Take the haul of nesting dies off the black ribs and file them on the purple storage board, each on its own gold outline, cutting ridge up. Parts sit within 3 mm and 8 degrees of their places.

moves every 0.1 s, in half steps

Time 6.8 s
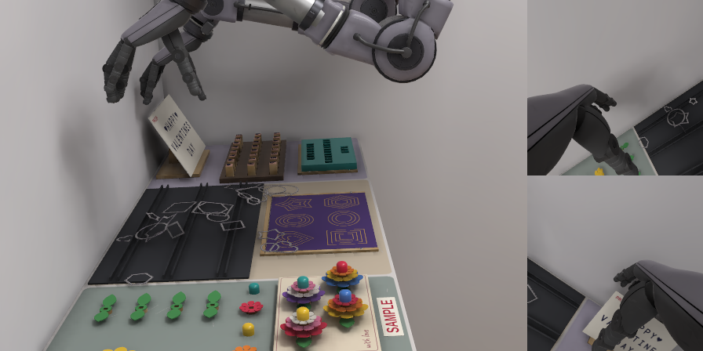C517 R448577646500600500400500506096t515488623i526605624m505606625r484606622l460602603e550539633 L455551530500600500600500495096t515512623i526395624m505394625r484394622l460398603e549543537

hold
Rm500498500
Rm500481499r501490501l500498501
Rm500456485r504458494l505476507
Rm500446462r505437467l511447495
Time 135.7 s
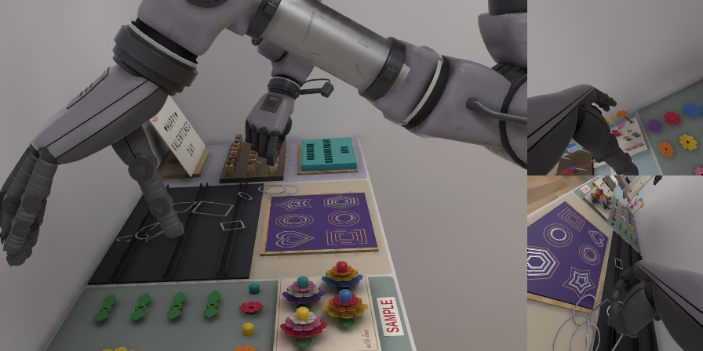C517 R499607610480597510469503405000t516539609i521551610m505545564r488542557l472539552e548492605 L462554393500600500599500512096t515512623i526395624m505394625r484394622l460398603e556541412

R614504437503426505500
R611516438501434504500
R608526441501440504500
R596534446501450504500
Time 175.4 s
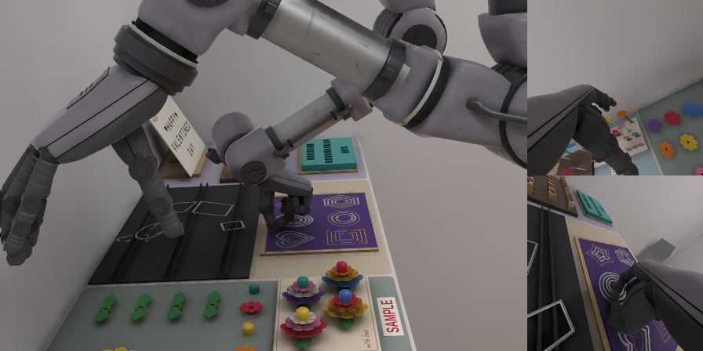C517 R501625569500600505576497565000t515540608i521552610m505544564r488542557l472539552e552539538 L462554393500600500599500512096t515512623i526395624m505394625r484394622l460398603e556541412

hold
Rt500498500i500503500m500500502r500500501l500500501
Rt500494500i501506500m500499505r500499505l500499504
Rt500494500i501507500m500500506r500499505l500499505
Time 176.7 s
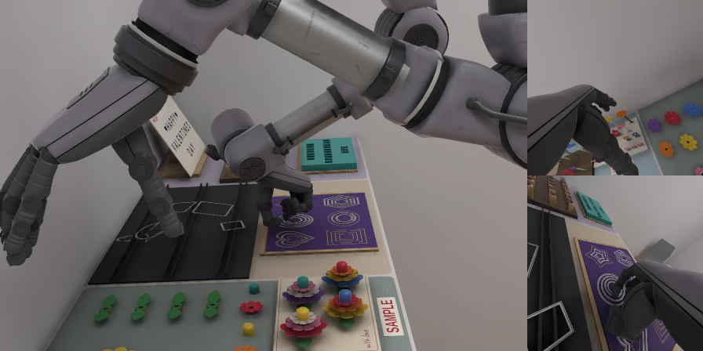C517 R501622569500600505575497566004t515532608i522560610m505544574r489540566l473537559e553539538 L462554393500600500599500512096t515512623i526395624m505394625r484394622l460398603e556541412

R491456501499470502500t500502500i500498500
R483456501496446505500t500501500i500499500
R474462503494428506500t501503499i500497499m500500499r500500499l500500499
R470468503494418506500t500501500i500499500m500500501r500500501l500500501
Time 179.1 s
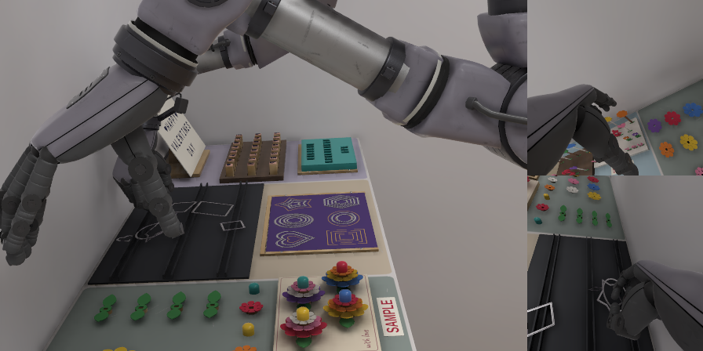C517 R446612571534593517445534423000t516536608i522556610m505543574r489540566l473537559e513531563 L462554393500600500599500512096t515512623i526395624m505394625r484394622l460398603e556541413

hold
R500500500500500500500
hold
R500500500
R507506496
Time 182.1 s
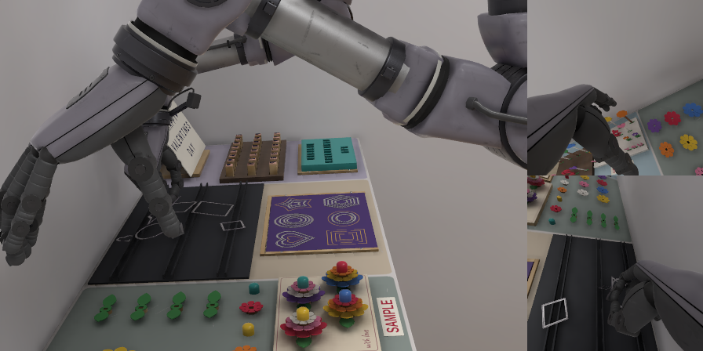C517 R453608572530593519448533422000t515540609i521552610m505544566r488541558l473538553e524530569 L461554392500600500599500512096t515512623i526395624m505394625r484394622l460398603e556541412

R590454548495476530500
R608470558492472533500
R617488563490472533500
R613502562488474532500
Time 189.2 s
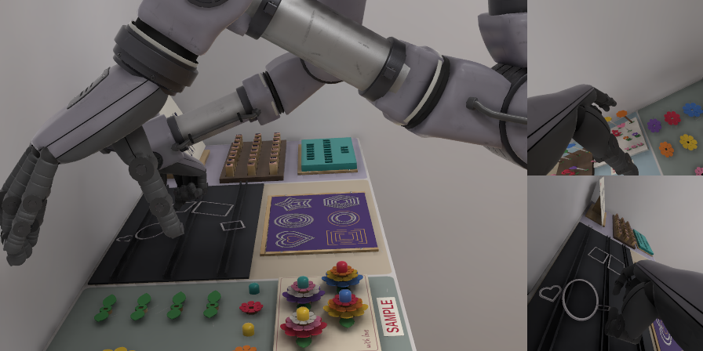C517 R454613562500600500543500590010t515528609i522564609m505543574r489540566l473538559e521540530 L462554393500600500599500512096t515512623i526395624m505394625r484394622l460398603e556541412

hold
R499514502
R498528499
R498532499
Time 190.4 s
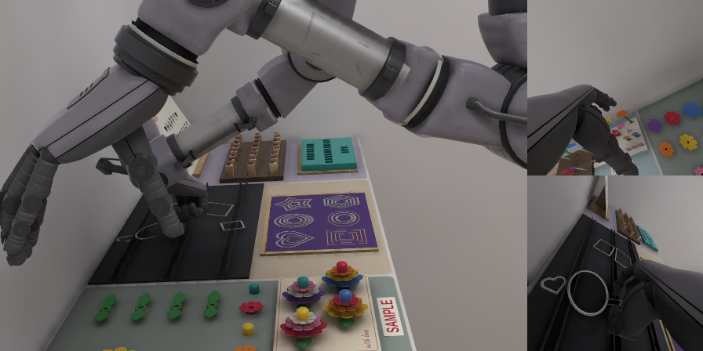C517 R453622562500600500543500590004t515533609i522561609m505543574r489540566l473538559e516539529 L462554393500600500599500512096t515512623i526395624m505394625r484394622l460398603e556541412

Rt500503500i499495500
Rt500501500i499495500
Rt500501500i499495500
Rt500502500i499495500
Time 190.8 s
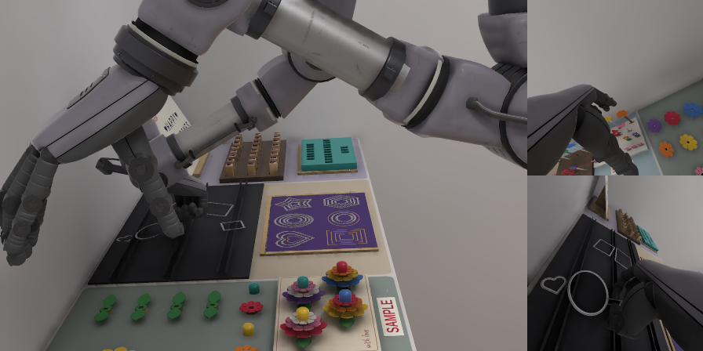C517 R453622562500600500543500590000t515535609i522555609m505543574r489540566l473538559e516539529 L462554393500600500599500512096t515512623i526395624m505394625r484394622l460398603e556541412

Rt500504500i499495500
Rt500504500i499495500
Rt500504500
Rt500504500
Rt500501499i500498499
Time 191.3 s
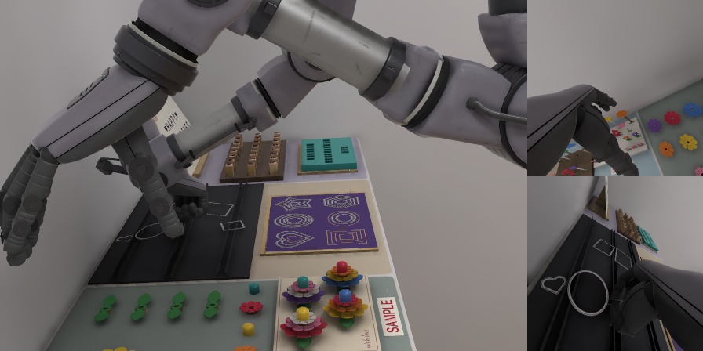C517 R453622562500600500543500590000t515540609i521551610m505543574r489540566l473538559e516539529 L462554393500600500599500512096t515512623i526395624m505394625r484394622l460398603e556541412

Rt501503498i500497498m500500498r500500499l500500499
Rm500500497r500500497l500500497
Rm500500497
R500498500m500500497r500500497l500500498
R500492500m500500497r500501498l500501498
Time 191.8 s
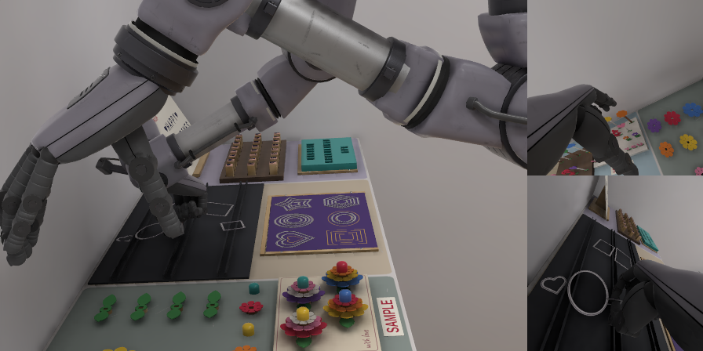C517 R453622562500600500543500590000t515540608i521550609m505543570r489540563l473538556e516539529 L462554393500600500599500512096t515512623i526395624m505394625r484394622l460398603e556541412

R500482500r500501498
R500474500t501503498i500497498
R501466498t501507497i499493496m500500499l500500499
R501454498t501509495i499491494m500501498r500501498l500501498
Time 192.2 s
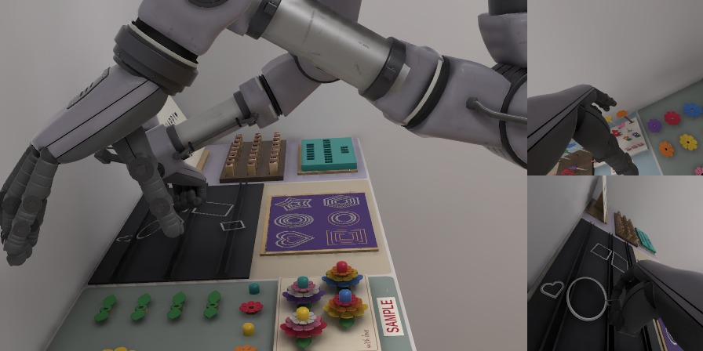C517 R453616562500600500543500590000t515541608i521549609m505543568r488541561l473539555e519540530 L462554393500600500599500512096t515512623i526395624m505394625r484394622l460398603e556541412

R502446494m500500497r500501497
R500440485t502508496i499493495m500500497l500501498
R501436475498496499500t502505498i500496497m500501498r500501498
R503450470494478500500t502501500i500501500m500500501r500500501l500499500
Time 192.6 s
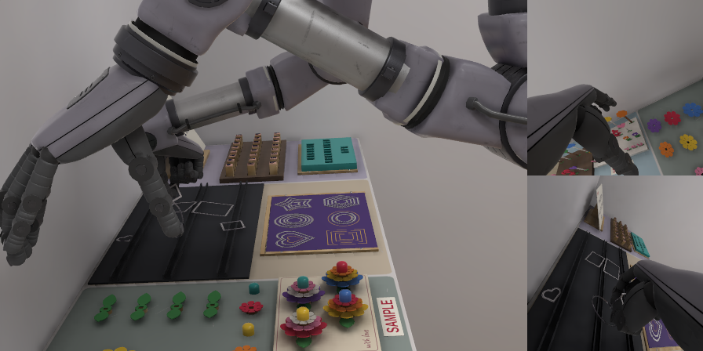C517 R454603558500600499542501591000t514544607i521547608m505544565r488542558l472540552e524541528 L462554393500600500599500512096t515512623i526395624m505394625r484394622l460398603e556541412

R501466469489460501500m500500504r500499503l500499503
R502484471487454502500m500499505r500498505l500499504
R499490475488452505500t503504499i500497498r500499503
R501494477488450507500t503506498i499495497m500500499r500500499l500500499
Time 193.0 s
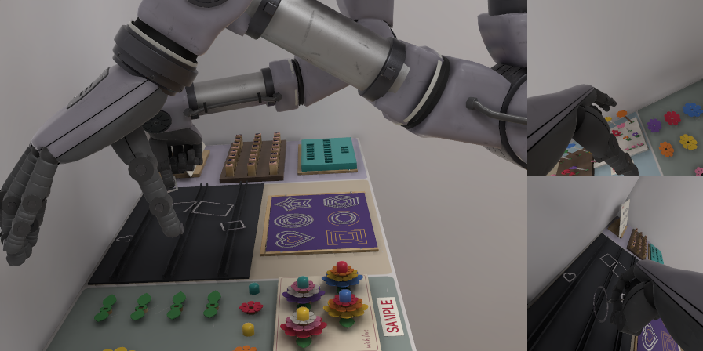C517 R454598552499600490510510599000t513543608i521549609m505543569r489541562l473539556e534541526 L462554393500600500599500512096t515512623i526395624m505394625r484394622l460398603e556541412

R501496477488452507500
R501496477487452509500t504502499i500497498
R499496477486452510500t503500500i500499499m500500501r500500501l500500501
R501498477486452510500m500500502r500500502l500499502
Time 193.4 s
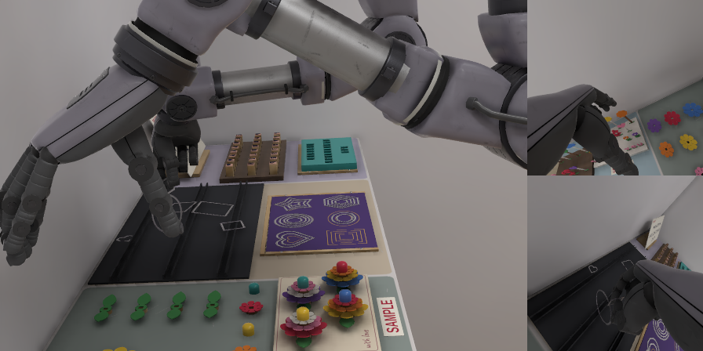C517 R454597546499598480472518594000t513543608i521549609m505544568r488541560l473539554e544541527 L462554393500600500599500512096t515512623i526395624m505394625r484394622l460398603e556541412

R499500475488452513500t504503498i500496497
R500500473488454513500t503502499i500498498m500500497r500501498l500501498
R501500471487454515500t503500500i500500499m500500498r500500499l500501499
R499502470486454517500m500500501r500499500
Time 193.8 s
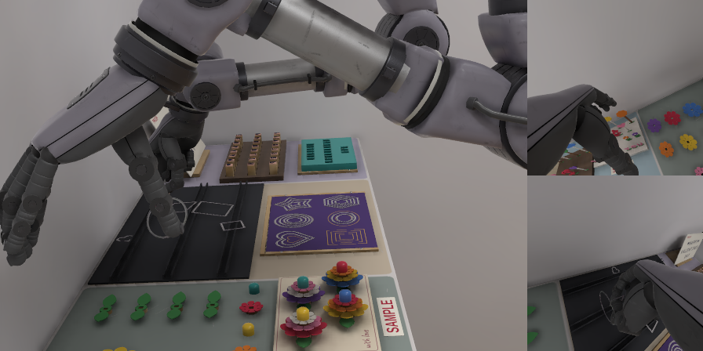C517 R454597540498596471439522576000t513543608i521549609m505544567r488542560l473539554e552540530 L462554393500600500599500512096t515512623i526395624m505394625r484394622l460398603e556541412

R500502466486456517500l500499501
R499502464487458515500t502500499m500500501r500500501
R499504464489462515500
R499506462489466515500m500500499r500501500
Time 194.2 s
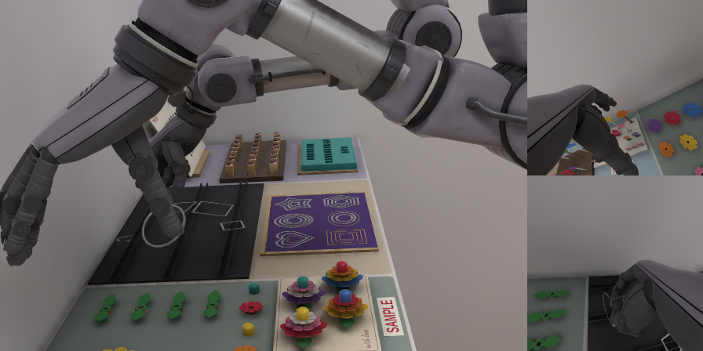C517 R453597532498593462415519550000t513542607i521550609m505544569r489541561l473538555e557538534 L462554393500600500599500512096t515512623i526395624m505394625r484394622l460398603e556541412

R500506458491472514500r500500499
R498506458493478510500t502500500
R499506462494486506500
R499504470497492503500i500500499
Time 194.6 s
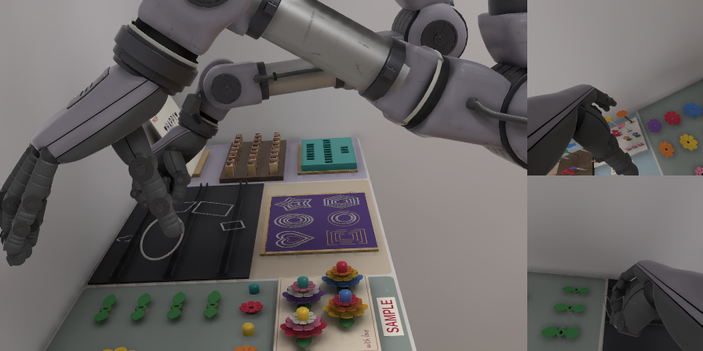C517 R453598522497590457407513534000t514542607i521549608m505544568r489541560l473538555e558538531 L462554393500600500599500512096t515512623i526395624m505394625r484394622l460398603e556541412

R500502479499496502500t501502499i500498499
R500502487t502506497i500495497m500500499l500501499
Rt502509495i499492495m500500497r500501498l500501498
Rt502509496r500501497
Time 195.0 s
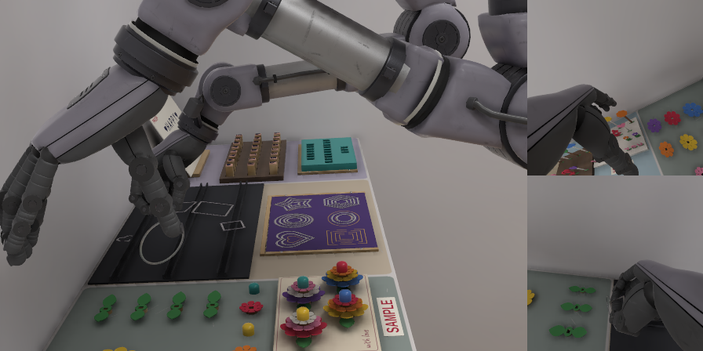C517 R453599519498590457406513532000t515543607i521549608m505544567r488541560l473539554e558538528 L462554393500600500599500512096t515512623i526395624m505394625r484394622l460398603e556541412

Rm500500497l500501498
Ri499492495m500501498r500501498l500501498
Rm500501498r500501498l500501498
Rt503508496
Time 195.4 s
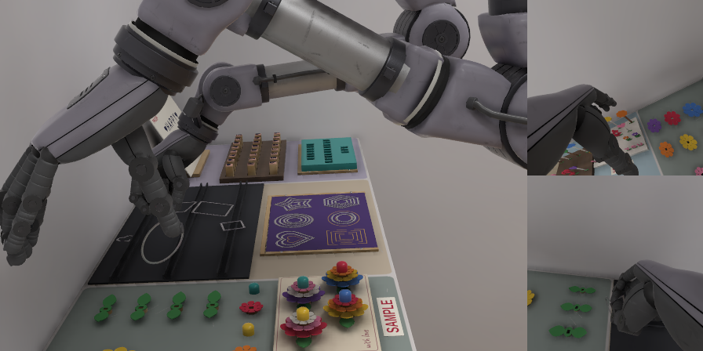C517 R453599519497590457406513532000t513544607i521548608m505545564r488543557l472540552e558538528 L462554393500600500599500512096t515512623i526395624m505394625r484394622l460398603e556541412

Rt503505498i499495497
Rt502498501i500501501m500499503r500499503l500499502
Ri500502501m500499506r500498506l500498504
Rt503500500i500499500m500499507r500498506l500498505
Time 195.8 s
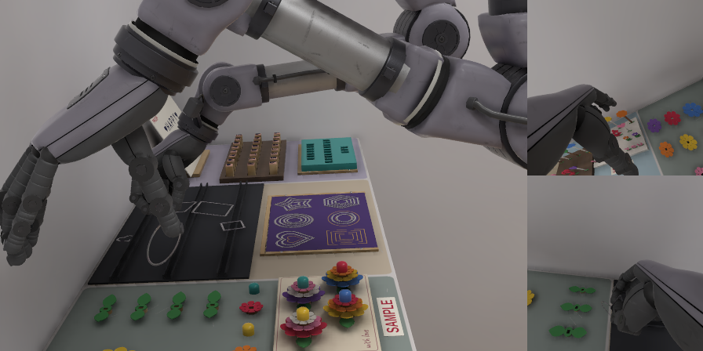C517 R453599519497590457406513532000t513544607i521548609m505544566r488541559l473539553e558538528 L462554393500600500599500512096t515512623i526395624m505394625r484394622l460398603e556541412

Rt503503499i500497498m500500504
Rt503504498m500501500r500500499l500501500
Rt503503499i500498498m500500498l500501499
Rt502502499m500500499r500500499l500500499
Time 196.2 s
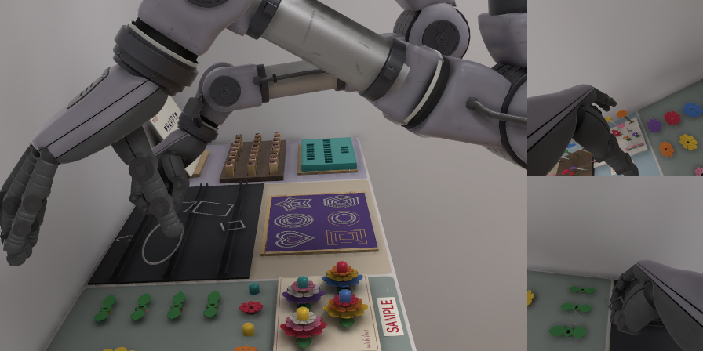C517 R453599519497590457406513532000t514544607i521548609m505544569r489541561l473539555e558538528 L462554393500600500599500512096t515512623i526395624m505394625r484394622l460398603e556541412

hold
Rt503503499i500496498
Rt503504498m500500499r500501499l500500499
Rt503503499
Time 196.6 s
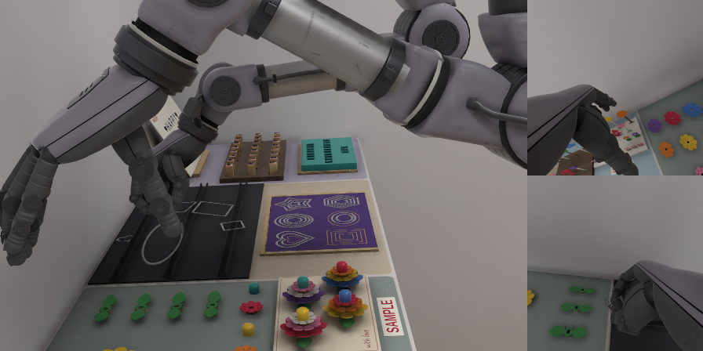C517 R453599519497590457406513532000t513544607i521548609m505544569r489541561l473538555e558538528 L462554393500600500599500512096t515512623i526395624m505394625r484394622l460398603e556541412

Rt503502499i500498498
Rm500500501r500499501l500500501
Rt502501499i500499499m500500502r500499503l500500502
Rt503503499i500497498r500499502
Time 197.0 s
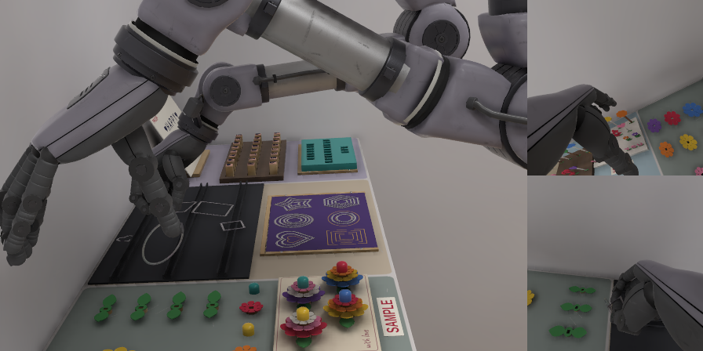C517 R453599519497590457406513532000t514544607i521549609m505544569r489541561l473538555e558538528 L462554393500600500599500512096t515512623i526395624m505394625r484394622l460398603e556541412

Rt503504498i500496497m500500499r500501500l500500499
Rr500501498
Rm500500498
hold
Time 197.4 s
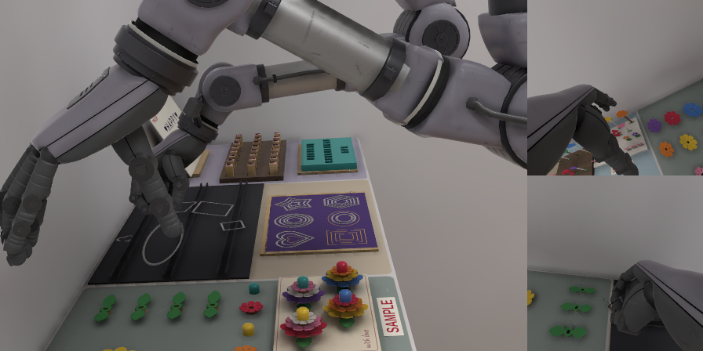C517 R453599519497590457406513532000t514544607i521548609m505544568r488541560l473538555e558538528 L462554393500600500599500512096t515512623i526395624m505394625r484394622l460398603e556541412

Ri500496498m500500499r500500499
hold
hold
Rt503503499i500497498
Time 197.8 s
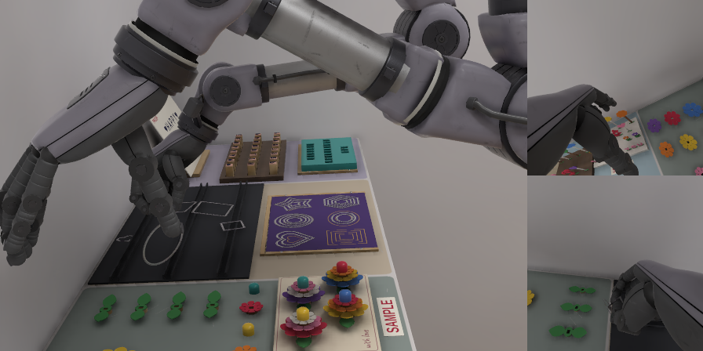C517 R453599519497590457406513532000t514544607i521548609m505544567r488541560l473538554e558538528 L462554393500600500599500512096t515512623i526395624m505394625r484394622l460398603e556541412

Rt502501500i500499499m500500501r500500501l500500501
Rm500500503r500499502
Rt502502499r500499503l500500502
Ri500497498l500500501
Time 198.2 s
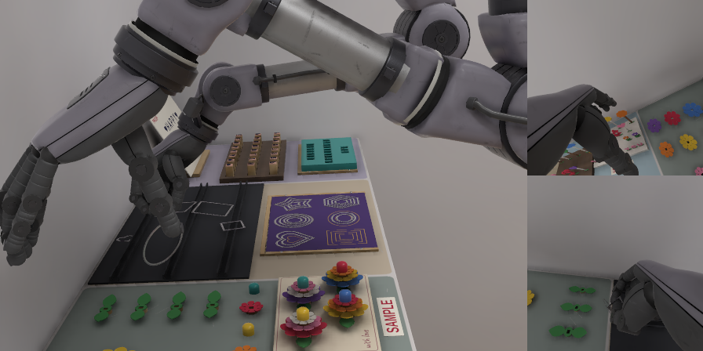C517 R453599519497590457406513532000t514544608i521549609m505544570r489541562l473538556e558538528 L462554393500600500599500512096t515512623i526395624m505394625r484394622l460398603e556541412

hold
Rm500500499r500500499
hold
Rl500500499
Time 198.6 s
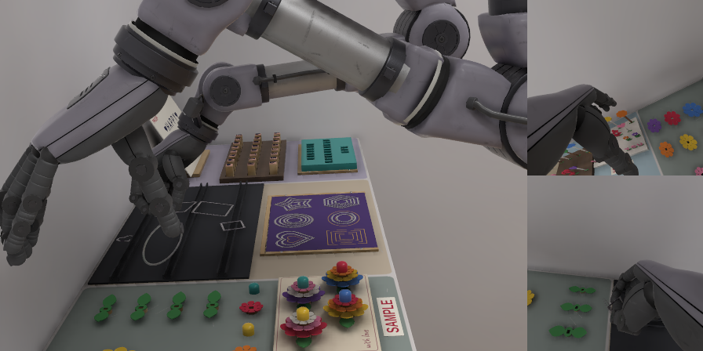C517 R453599519497590457406513532000t514543608i521549609m505544569r489540562l473538556e558538528 L462554393500600500599500512096t515512623i526395624m505394625r484394622l460398603e556541412

hold
hold
hold
hold
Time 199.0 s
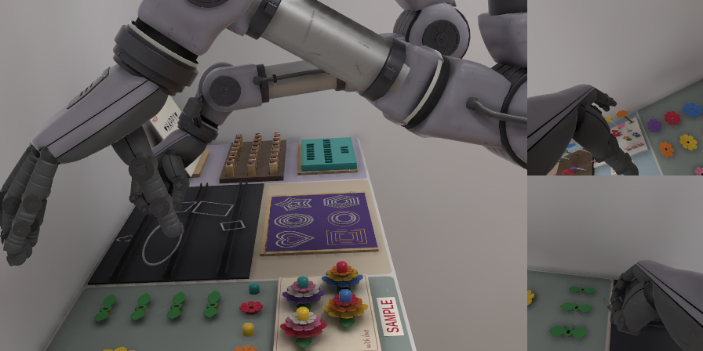C517 R453599519497590457406513532000t514543608i521548609m505544569r489540561l473538555e558538528 L462554393500600500599500512096t515512623i526395624m505394625r484394622l460398603e556541412

hold
hold
R501506498499506498500
R502512494500512494500
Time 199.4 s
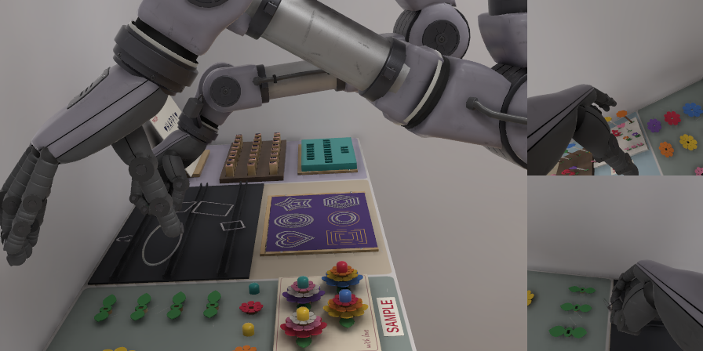C517 R453599519497590456407514534000t513543608i521548609m505544569r489540561l473538555e558538528 L462554393500600500599500512096t515512623i526395624m505394625r484394622l460398603e556541412

R502514492500514494500
R504512493500516492500
R504510495500516492500
R502508494500516494500
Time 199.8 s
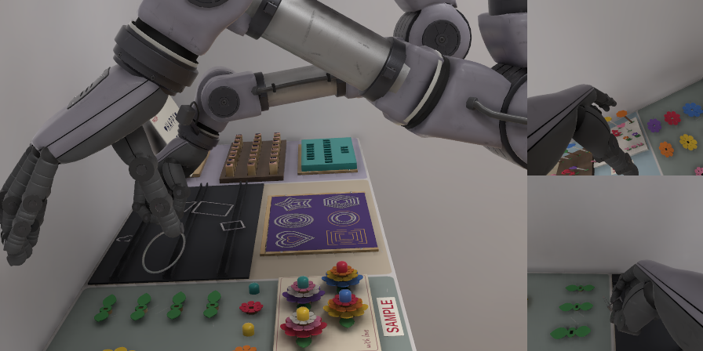C517 R454602518498590456412519544000t514543608i521548609m505544569r489540561l473538555e557538523 L462554393500600500599500512096t515512623i526395624m505394625r484394622l460398603e556541412

R502508494500516494500
R504508495500514492500
R504508495500514492500t503503499
R502508494498514493500
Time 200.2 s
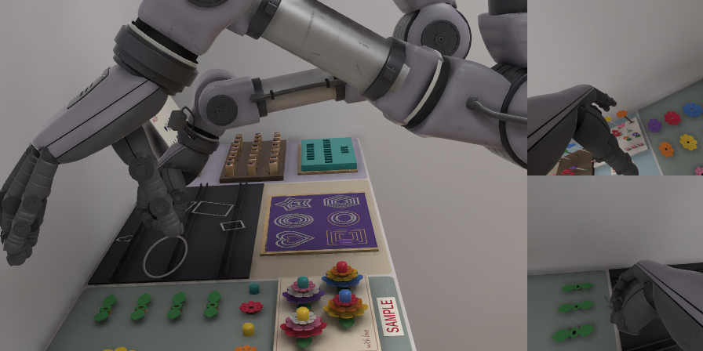C517 R455604517498590457419524554000t514543608i521548609m505544569r489540561l473538555e556538518 L462554393500600500599500512096t515512623i526395624m505394625r484394622l460398603e556541412

R501508496500512494500
R501508498500512494500
R501512496499510496500
R502516499499508496500t502502499
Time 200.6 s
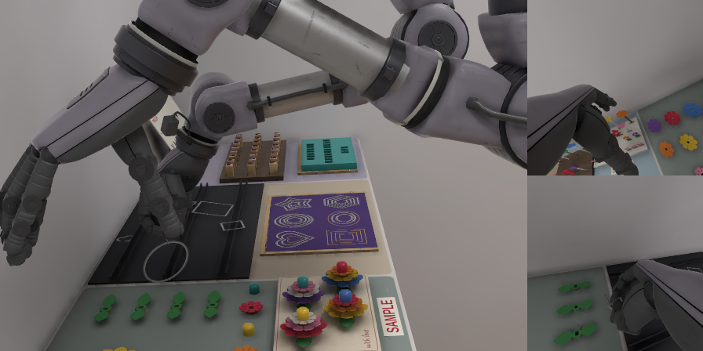C517 R455606516497590456426528561000t514544608i521549609m505544569r489540561l473538555e555538516 L462554393500600500599500512096t515512623i526395624m505394625r484394622l460398603e556541412

R500512506501504498500
R500508515
R500504521504498501500
R501504523506496500500t503503498
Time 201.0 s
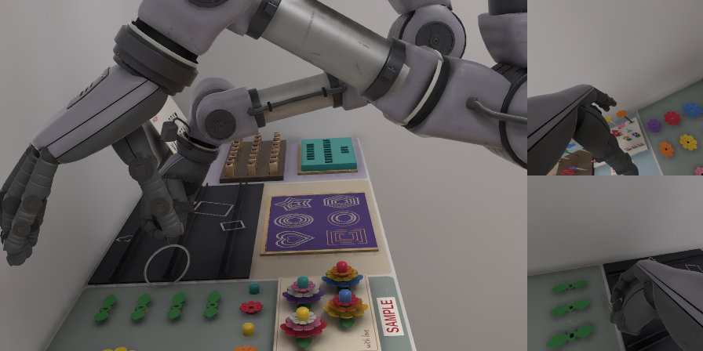C517 R455608518497590457427527562000t514543608i521549609m505544569r489540561l473538555e554539518 L462554393500600500599500512096t515512623i526395624m505394625r484394622l460398603e556541412

R501504525508496500500
R500506527510496501500t503504498i500496497r500501499
R500512527514494502500t503506497i500495496m500500499l500500499
R499516529518492503500m500500498r500501498
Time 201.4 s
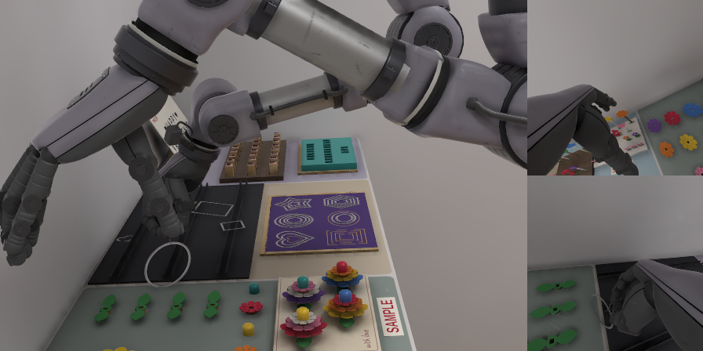C517 R455610525498593464424522561000t513543608i521549609m505544569r488541561l473538555e554539522 L462554393500600500599500512096t515512623i526395624m505394625r484394622l460398603e556541412

R497518530520490502500t503503499i500497498m500500497r500501497l500501498
R497522530523490501500t502500500i500499500r500500498
R498524529522490503500t502501500i500498499m500500501r500499501l500500501
R499526523518490501500i500499499m500500503r500499503
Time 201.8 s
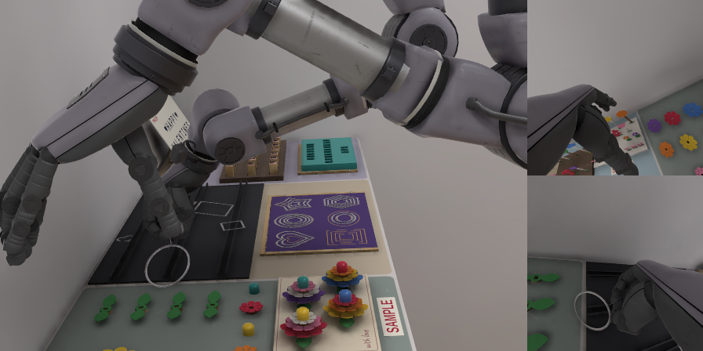C517 R455614532499598480419511558000t514544607i521548609m505544566r488541559l473539554e553539524 L462554393500600500599500512096t515512623i526395624m505394625r484394622l460398603e556541412

R500528519515492500500t502500500m500500504r500499504l500499503
R499528516513496500500m500500503
R500526513508498500500t502501499m500500502r500500502l500499502
R500520508504498501500l500500501
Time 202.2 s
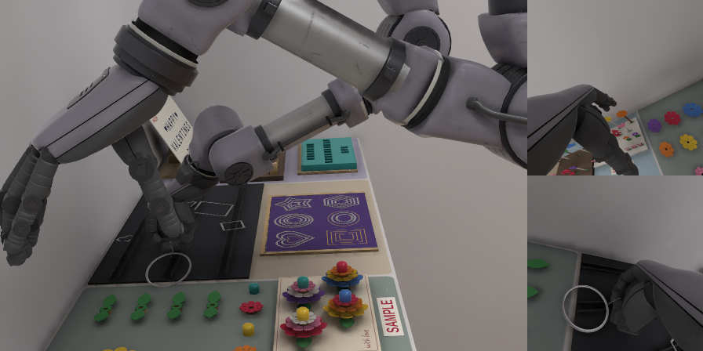C517 R455621536500599489417506555000t514544607i521548609m505544571r489540563l473538557e550540525 L462554393500600500599500512096t515512623i526395624m505394625r484394622l460398603e556541412

R500512506t502502499i500498498
Rm500500499r500500499l500500499
R500500500i500497498m500500498r500500498
Rt503503499l500500498
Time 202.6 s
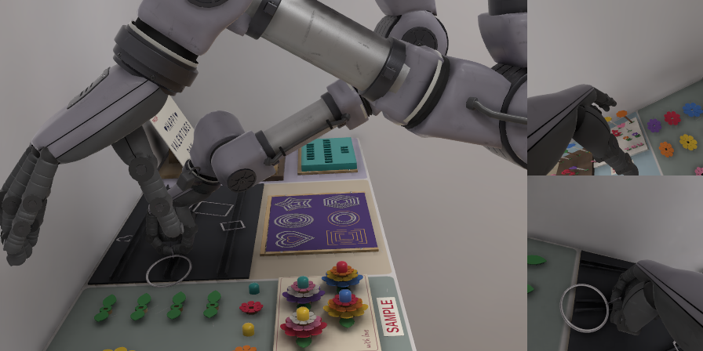C517 R454622537499599490417505555000t514544607i521548609m505544570r489541562l473538556e550540526 L462554393500600500599500512096t515512623i526395624m505394625r484394622l460398603e556541412

Rm500500498r500500498l500501498
hold
R501500502t502502499i500498498
R500500506500498500500t502501499i500498499m500500501r500500501l500500501
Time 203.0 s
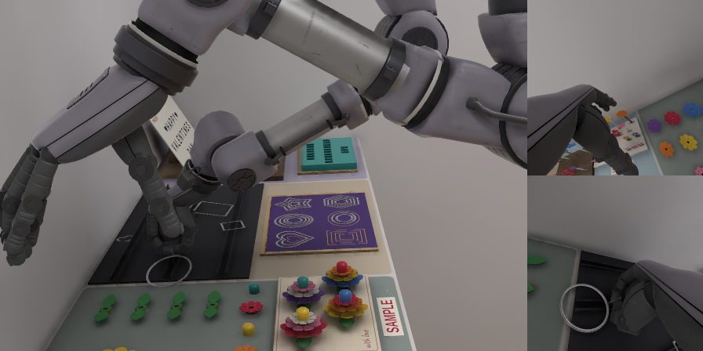C517 R455622537499599490416505555000t514544607i521548609m505544568r489541560l473539554e550540526 L462554393500600500599500512096t515512623i526395624m505394625r484394622l460398603e556541412

R499500510502496501500t502502499
R499500510504494501500i500497498
R501500509504494499500t502502499i500498498
R500500508504494499500i500498499
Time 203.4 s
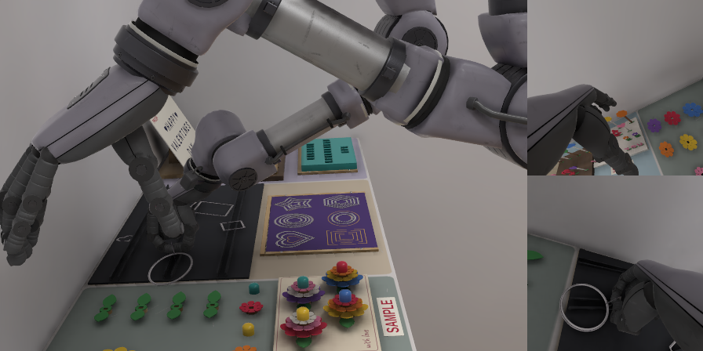C517 R455622539500600492414504551000t514544607i521548609m505544569r489541561l473539555e550540528 L462554393500600500599500512096t515512623i526395624m505394625r484394622l460398603e556541412

R500500508502494501500m500500501r500500501
R500500506502494501500
R500500506504494501500t502501500
R500500508504492501500i500499499l500499501
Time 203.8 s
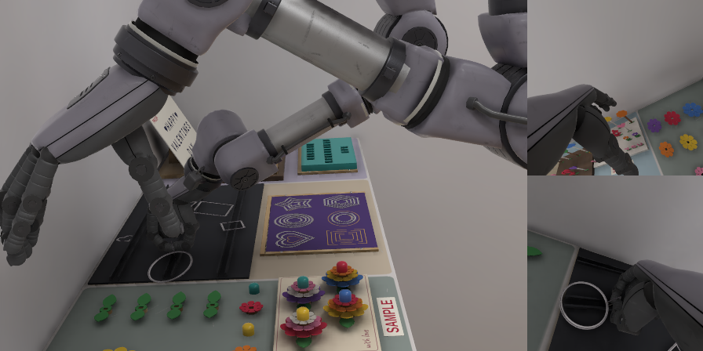C517 R455622541500600495412502547000t514544608i521548609m505544570r489541562l473539556e550540529 L462554393500600500599500512096t515512623i526395624m505394625r484394622l460398603e556541412

R501500509504492499500m500500501r500500501
R501500509502494501500t502500500l500500502
R500500508502496501500m500500501l500500501
R500500513t503505497i500492495
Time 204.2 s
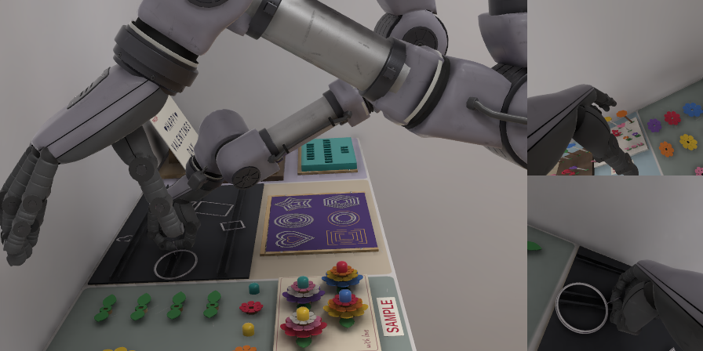C517 R455622543500600496410501543000t514544608i521548609m505544571r489541563l473538557e551540531 L462554392500600500599500512096t515512623i526395624m505394625r484394622l460398603e556541412

R500500515t503504498i500493496m500500497r500500497l500500498
R501500517t503505497i500493495
R502498521t503506497i500493495m500500497l500500498
R503498524t503508496i500492494m500500497r500501497l500500498
